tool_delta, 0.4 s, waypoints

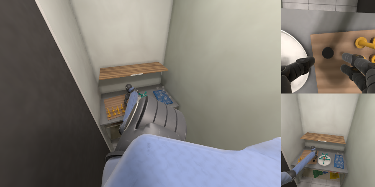R -136 872 889, 0 100 1, -96 0 -28, 62, tips 0 -43 176, 15 42 178, -15 42 178. Base. Head -77 38. Camera 1759, 0 62 78, 100 0 0

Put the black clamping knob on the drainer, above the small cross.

R502500546500500500475t500518497i500485498m500485498 B500500500 E504499
